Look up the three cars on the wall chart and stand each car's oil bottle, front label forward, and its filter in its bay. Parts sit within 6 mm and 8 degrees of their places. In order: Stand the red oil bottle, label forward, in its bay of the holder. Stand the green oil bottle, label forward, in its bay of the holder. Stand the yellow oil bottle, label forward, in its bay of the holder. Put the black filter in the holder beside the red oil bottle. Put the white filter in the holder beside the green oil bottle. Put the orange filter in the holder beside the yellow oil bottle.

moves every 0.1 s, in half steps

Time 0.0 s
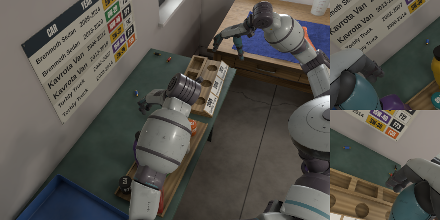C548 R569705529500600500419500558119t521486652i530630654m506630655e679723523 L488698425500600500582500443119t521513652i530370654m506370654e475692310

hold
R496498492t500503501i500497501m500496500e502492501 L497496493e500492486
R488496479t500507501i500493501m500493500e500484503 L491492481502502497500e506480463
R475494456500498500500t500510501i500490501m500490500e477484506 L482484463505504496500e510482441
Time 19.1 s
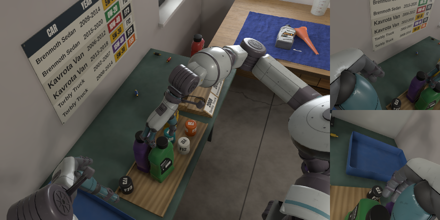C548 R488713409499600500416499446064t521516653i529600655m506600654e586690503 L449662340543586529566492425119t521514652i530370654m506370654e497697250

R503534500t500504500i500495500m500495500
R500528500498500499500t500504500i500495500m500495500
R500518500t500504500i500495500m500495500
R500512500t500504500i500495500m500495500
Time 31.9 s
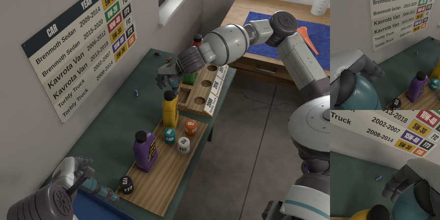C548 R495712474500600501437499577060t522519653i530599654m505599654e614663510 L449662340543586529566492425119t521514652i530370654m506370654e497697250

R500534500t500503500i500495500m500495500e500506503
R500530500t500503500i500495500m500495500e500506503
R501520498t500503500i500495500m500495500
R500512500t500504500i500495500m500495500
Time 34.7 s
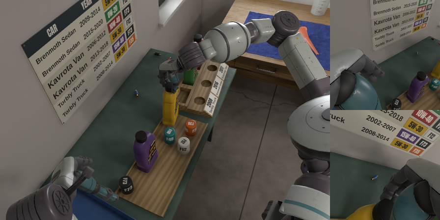C548 R497708481500600501438499579038t522528653i530587654m506587655e617663511 L449662340543586529566492425119t521514652i530370654m506370654e497697250

R532434576503506500500e542508517
R535448586503506500500e546520522
R535460590503508500500e546512518
R534468587503508500500e546508515
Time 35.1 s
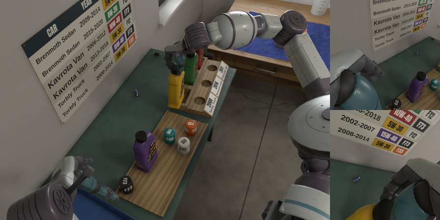C548 R504699499500600502443499582038t522528653i530587654m506587655e626665515 L449662341543586528566492425119t521514652i530370654m506370654e497697250

R535482583503506500500e544510514
R532500576503506500500e542510513
R525514562503506500500
R516524540503504500500
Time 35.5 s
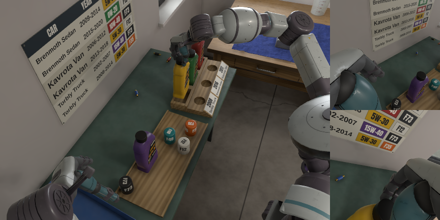C548 R510701514501600503446498584038t522528653i530587654m506587655e635668518 L449662341543586529566492425119t521514652i530370654m506370654e497697250

R510526521503502500500
R504516508
R503506500
hold
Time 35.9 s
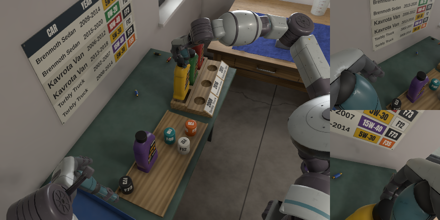C548 R511706516501600503446497584038t522528653i530587654m506587655e637671519 L449662340543586529566492425119t521514652i530370654m506370654e497697250

R501494498
hold
hold
hold
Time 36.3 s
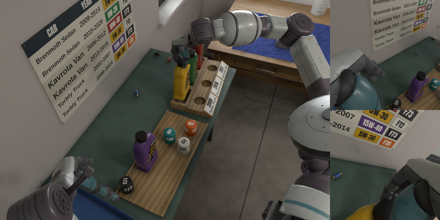C548 R511706516501600503446497584038t522528653i530587654m506587655e637671519 L449662341543586528566492425119t521514652i530370654m506370654e497697250

hold
R501490496
hold
hold
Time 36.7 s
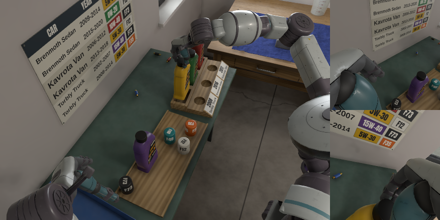C548 R511705516501600503446497584038t522528653i530587654m506587655e637671519 L449662340543586529566492425119t521514652i530370654m506370654e497697250

hold
R501500498502500497500
R502506497503500495500
R502510497503502495500
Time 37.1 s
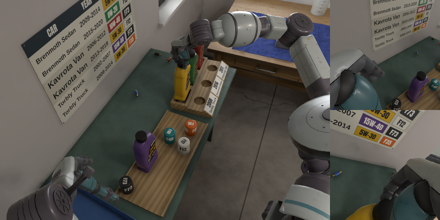C548 R511707516503600504446498584038t522528653i530587654m506587655e636671519 L449662340543586528566492425119t521514652i530370654m506370654e497697250

R501508498
R500510497501500498500
R501512498
R501518498
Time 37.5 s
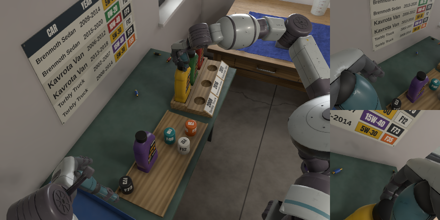C548 R511711516504600505447498585038t522528653i530587654m506587655e635672519 L449662340543586529566492425119t521514652i530370654m506370654e497697250

R501522498
R501524498
R501522498
R501516498
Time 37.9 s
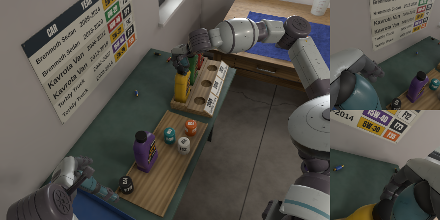C548 R511717516504600505447498585038t522528653i530587654m506587655e635675520 L449662341543586529566492425119t521514652i530370654m506370654e497697250

R501508498e500500500
Re503496500
R501498498
hold
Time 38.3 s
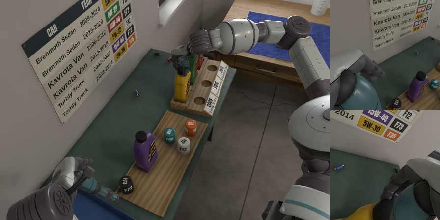C548 R511718516504600505447498585038t522528653i530587654m506587655e636675520 L449662340543586529566492425119t521514652i530370654m506370654e497697250

hold
R501504498t501516497i499489498m500493498
R501502498t501500500i500499500m500499500
Rt500499500i500501500m500501500
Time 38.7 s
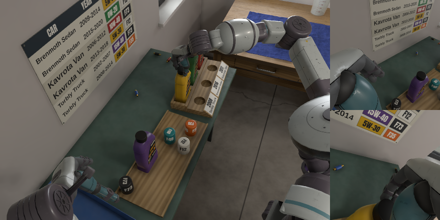C548 R511718516504600505447497585040t522527653i530588655m505587655e636675520 L449662340543586529566492425119t521514652i530370654m506370654e497697250

hold
R498498499t500500499i500501500m500501500
R498492499t500499500
R500480497t500495500i500504500m501504499
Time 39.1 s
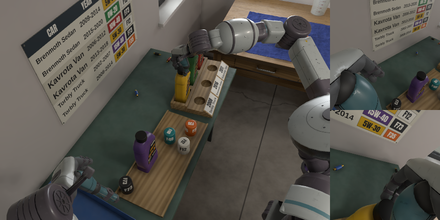C548 R511717516504600505447498585044t522526653i530590655m505590655e635675520 L449662340543586529566492425119t521514652i530370654m506370654e497697250

R497466490500498500500t500492501i500508500m501508499
R486452471500494500500t500491500i500512499m501512498
R476446451500492500500t499490500i500511500m500511500e473464483
R462452429500490500500t499490500i499510500m500509500
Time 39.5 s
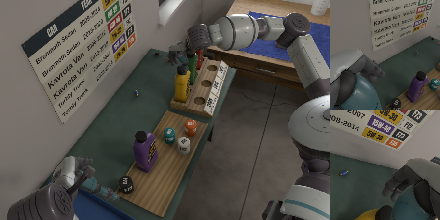C548 R507707509503600505443498582068t521515653i530603655m506603654e632670518 L449662340543586528566492425119t521514652i530370654m506370654e497697250

R455462415499488502500t500490500i499509500m500508500
R453478406499486502500t500493500i500505500m500505500
R454484405499486502500i500502500
R456492403498486499500e442480474
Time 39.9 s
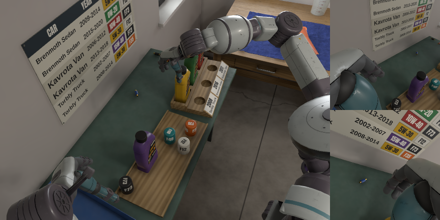C548 R499702491502600505436498577082t521507653i530610655m506609654e621666513 L449662340543586529566492425119t521514652i530370654m506370654e497697250

R455496400497484500500e442480472
R455500400499484502500
R457502401499486502500
R457504401497486500500
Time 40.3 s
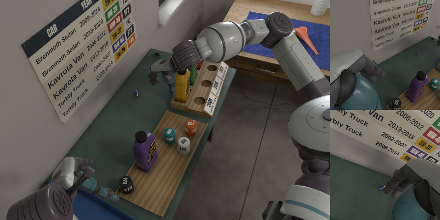C548 R489702470501600505428498570083t521506653i530609655m506609654e608662507 L449662340543586528566492425119t521514652i530370654m506370654e497697250

R457506401497486500500
R457508401499486502500e439492462
R457508401499486502500e441488459
R457506401499486502500
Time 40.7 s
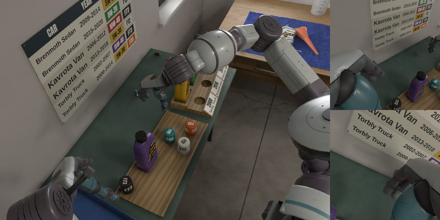C548 R479704446501600504421498561083t521506653i530609655m506609654e594660499 L449662340543586528566492425119t521514652i530370654m506370654e497697250

R457506401497486500500
R456512403497484500500
R454514405499484502500
R454520405499486502500
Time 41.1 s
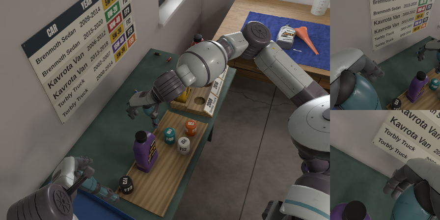C548 R471706427501600503415499552083t521506653i530609655m506609654e581661488 L449662340543586528566492425119t521514652i530370654m506370654e497697250

R455528407499488502500
R454540412499486502500
R454548416499486502500e445520449
R455560425497488500500e449528454
